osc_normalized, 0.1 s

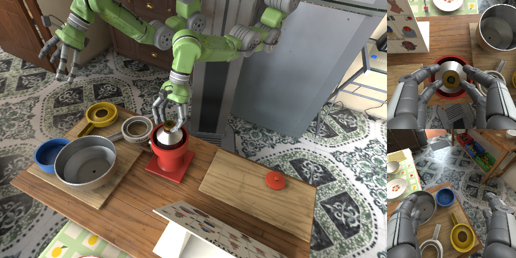R 463 -568 360, 51 -49 -71, -70 -72 0, 126, tips 18 -74 147, 18 74 147, -18 74 147, -18 -74 147. L 561 -186 248, 37 -18 -91, -44 -90 0, 42, tips 18 29 147, 18 -29 147, -18 -24 150, -18 24 150. Base. Camera 1051 -93 807, -65 -1 -76, -8 100 5

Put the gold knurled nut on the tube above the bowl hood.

[0.000, 0.000, 0.000, 0.000, 0.000, 0.000, -1.00, 0.000, 0.000, 0.000, 0.000, 0.000, 0.000, 0.000, 0.000, 0.000, 0.000, 0.000, 0.000, -0.006, 0.005, -0.007, 0.034, 0.093, 0.067, 0.34, 0.000, 0.000, 0.000, 0.000, 0.000, 0.000, 0.000, 0.000, 0.000, 0.000, 0.000, 0.000, 0.000, 0.000, 0.000]
